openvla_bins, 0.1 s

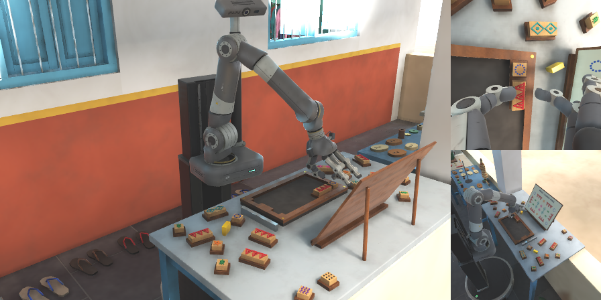R 402 108 1609, 33 90 28, 62 2 -78, 33, tips 0 -29 158, 30 113 167, 0 26 161, -30 111 168. Base. Camera 1652, -2 -93 -36

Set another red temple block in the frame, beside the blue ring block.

144 125 136 126 119 127 52 128 128 128 128 130 126 128 128 128 128 130 126 128 128 128
